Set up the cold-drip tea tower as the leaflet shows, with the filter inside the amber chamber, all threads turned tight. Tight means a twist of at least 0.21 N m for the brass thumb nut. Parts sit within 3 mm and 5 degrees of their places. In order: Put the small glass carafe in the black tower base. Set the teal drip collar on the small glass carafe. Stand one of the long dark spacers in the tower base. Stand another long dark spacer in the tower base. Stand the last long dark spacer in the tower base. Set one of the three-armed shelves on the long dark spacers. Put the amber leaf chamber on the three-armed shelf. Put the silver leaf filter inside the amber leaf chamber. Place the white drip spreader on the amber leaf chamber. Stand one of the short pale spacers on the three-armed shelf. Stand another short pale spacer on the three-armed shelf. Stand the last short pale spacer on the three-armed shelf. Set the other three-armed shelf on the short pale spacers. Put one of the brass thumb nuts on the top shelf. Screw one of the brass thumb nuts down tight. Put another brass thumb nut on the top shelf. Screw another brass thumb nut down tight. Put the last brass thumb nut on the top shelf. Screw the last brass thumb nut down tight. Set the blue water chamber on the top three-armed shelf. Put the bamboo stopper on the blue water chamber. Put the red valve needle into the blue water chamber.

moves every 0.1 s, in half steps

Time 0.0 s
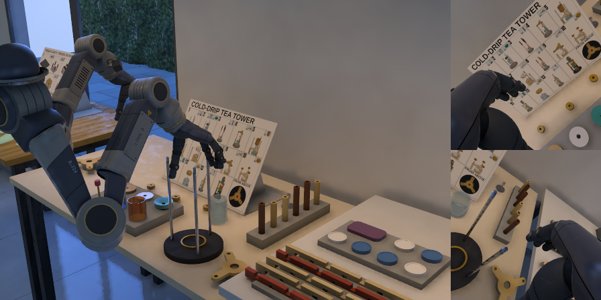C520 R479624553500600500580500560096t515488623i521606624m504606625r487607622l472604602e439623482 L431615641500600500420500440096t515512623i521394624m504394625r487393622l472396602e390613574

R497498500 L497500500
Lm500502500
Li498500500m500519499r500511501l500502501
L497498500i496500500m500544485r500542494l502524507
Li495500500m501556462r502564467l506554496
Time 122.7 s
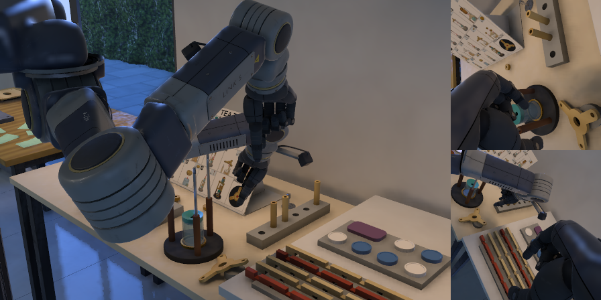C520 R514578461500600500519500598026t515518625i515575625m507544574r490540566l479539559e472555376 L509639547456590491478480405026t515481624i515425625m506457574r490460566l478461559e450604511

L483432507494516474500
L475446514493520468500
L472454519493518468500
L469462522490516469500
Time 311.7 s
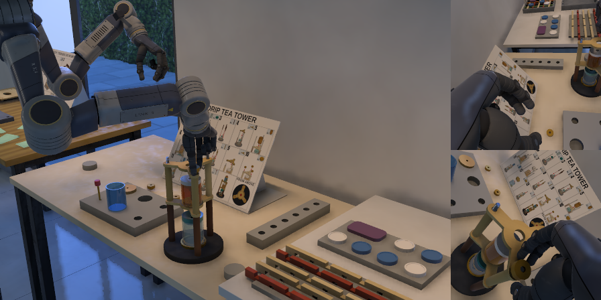C520 R479626562500600499496501600030t514524624i524569626m506569625r490539564l478539559e412580504 L439594673489591459404500527032t515476624i524430625m506430625r490460566l479461560e369600680

R497498500502394501500r500501501e598446531
R497498500500396500500r500501501
R497498500500396500500r500501501
R496498502500396500500e580452564
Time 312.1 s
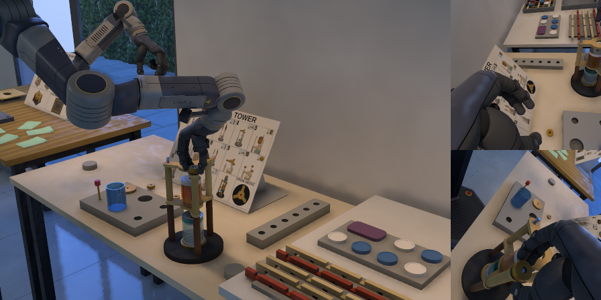C520 R479627562500600500426500567030t514524624i524569626m506569625r490540566l478539559e431570513 L439594673489591459404500527032t515476624i524430625m506430625r490460566l479461560e369600680

R497498500500396500500
R498498499498404499500
R497498500498440499500
hold
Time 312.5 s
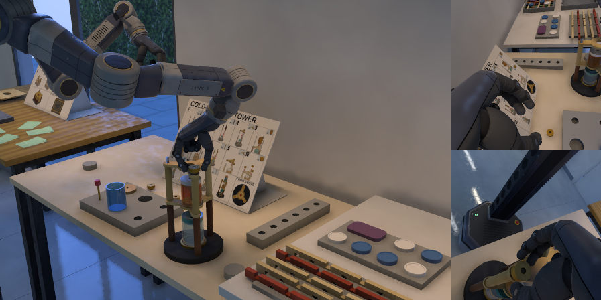C520 R479626562500600500402500517030t514524624i524569626m506569625r490540566l478539559e442563524 L439594673489591459404500527032t515476624i524430625m506430625r490460566l479461560e368600680

hold
R497500498500500500500
hold
hold
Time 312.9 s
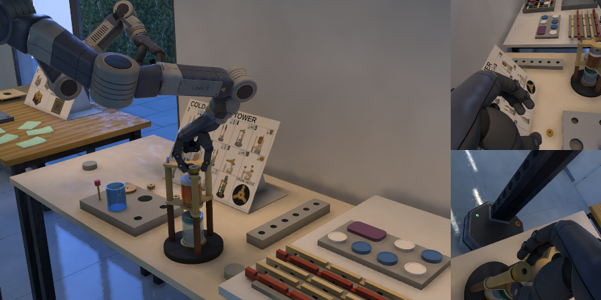C520 R479626562500600500401500517030t514524624i524569626m506569625r490540566l478539559e442563524 L439594673489591459404500527032t515476624i524430625m506430625r490460566l479461560e368600680

Rt501503501i500494500m501497501
Rt501504501m501496501
Ri500493499m500496500
Rt500506500i500493500m500494500
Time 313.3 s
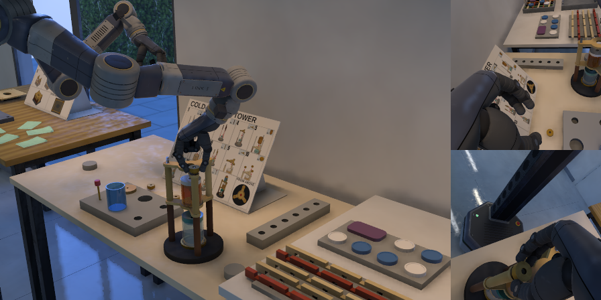C520 R479626562500600500401500517022t515527625i524563626m506566626r490540566l478539559e442563524 L439594673489591459404500527032t515476624i524430625m506430625r490460566l479461560e368600680

Rt500506500i500498500m500499500
Rt500504499i499499499m500498499
Rt501509497i499497498m500496498r500500499l501500499
Rt501514496i499493498m499493497r500500497l501500497
R497498500500502500500t501514496i499492498m499492497
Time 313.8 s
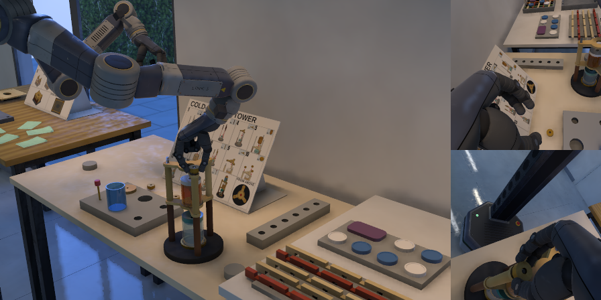C520 R479626562500600500402500517019t515530624i524563626m506565626r490540564l479539557e442563524 L439594673489591459404500527032t515476624i524430625m506430625r490460566l479461560e368600680

R497498500500516500500t501514496i498491498m499491497r500500497
R497498500500534500500r500500497l501501498e492502484
R496498502500562500500l501501498
R499498502500588500500r500500497l501501498
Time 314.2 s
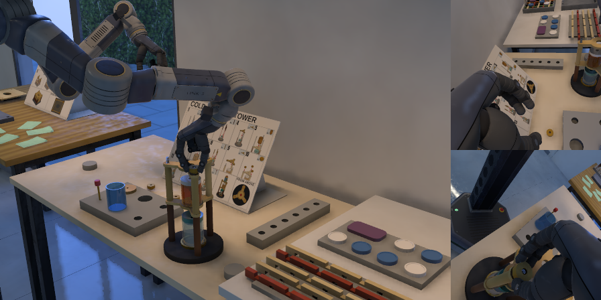C520 R479626562500600500414500550019t515529624i523562626m506564625r490540561l479540555e439564520 L439594673489591459404500527032t515476624i524430625m506430625r490460566l479461560e369600680

R499498502501600498500r500501497l500500498
R499498502501602498500e426542442
R500498500500602500500i499492497m500492497r500501497l500500498
R502498501500602500500
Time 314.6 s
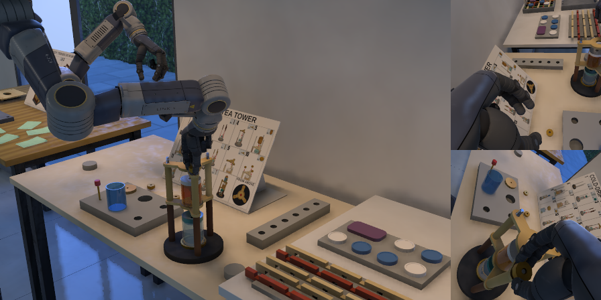C520 R478627562499600500473500596019t515530624i524562626m506565626r490541558l479540552e423574508 L439594673489591459404500527032t515476624i524430625m506430625r490460566l479461560e369600680

R502498501501602498500e410544468
R501498498500602497500t500514496r500501499l500501499
R501498498498602499500
R501498498500602500500
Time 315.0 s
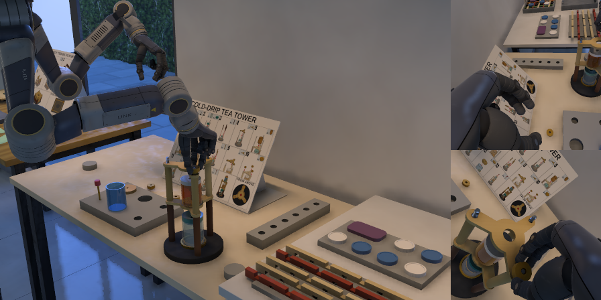C520 R478627563499600500547501588019t516529625i524562625m506564626r490542556l478541551e404584503 L439594673489591459404500527032t515476624i524430625m506430625r490460566l479461560e369600680

R502498497500602497500r499501499
R502498497498602499500
R502498497498602499500
R502498497498602499500
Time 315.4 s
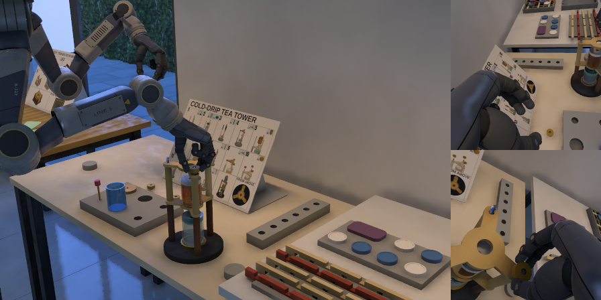C520 R479626563499600501595500531019t516529625i524561625m506564625r490542556l478541551e391595512 L439594673489591459404500527032t515476624i524430625m506430625r490460566l479461560e369600680

R502498494498602499500
R502498494497602500500e524530569
R500498493497602500500
R500498493497604500500e571498541
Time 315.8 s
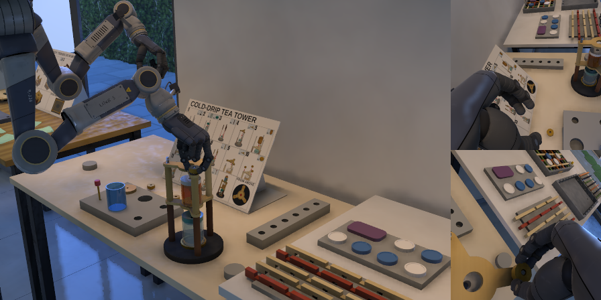C520 R479627563500600502590501456019t515528625i524561625m506563625r490542556l478541551e394603528 L439594673489591459404500527032t515476624i524430625m506430625r490460566l479461560e369600680

R497498493497604500500
R497498493497596500500
R496496495497560500500t500516495i499495498m500495497r500501500
R496496495496522502500
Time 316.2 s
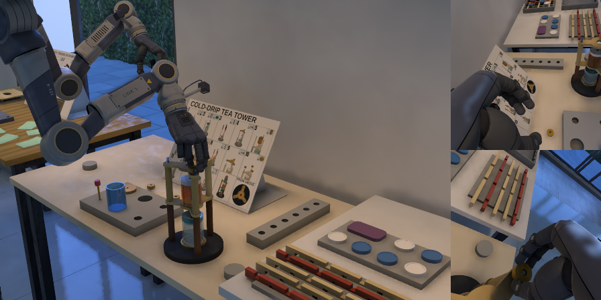C520 R479627563501600501553501415019t514528625i524561625m506564625r490543556l478541551e408601535 L439594673489591459404500527032t515476624i524430625m506430625r490460566l479461560e369600680

hold
R496496495
R497498498500500500500
hold
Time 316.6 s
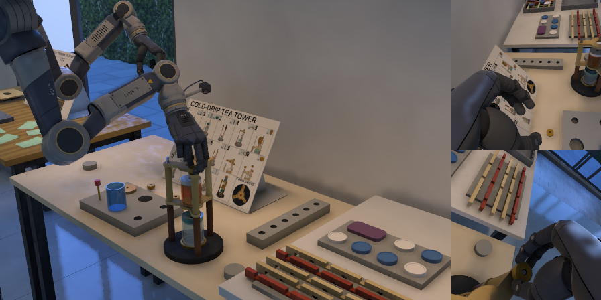C520 R479627563501600501553501415019t514529624i524561625m506564625r490543556l478541551e409601535 L439594673489591459404500527032t515476624i524430625m506430625r490460566l479461560e368600680

hold
hold
R498498499500500500500
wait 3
R498500499500500500500
hold
